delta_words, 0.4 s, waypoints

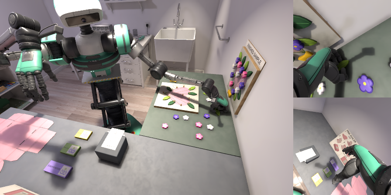R -380 276 408, 0 100 0, 19 0 -98, 96, tips 15 -12 123, 21 106 124, 4 106 125, -13 107 122, -28 104 102. L 409 669 596, -4 100 0, -99 -4 16, 14, tips 17 -26 106, 18 -65 108, 7 -44 74, -10 -40 66, -21 -39 59. Base. Camera 667, -4 65 76, 100 7 0

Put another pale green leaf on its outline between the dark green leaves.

R right 0 L down 1 close 14t501493498i501506498m500500495r500500495l501500497 B500500500
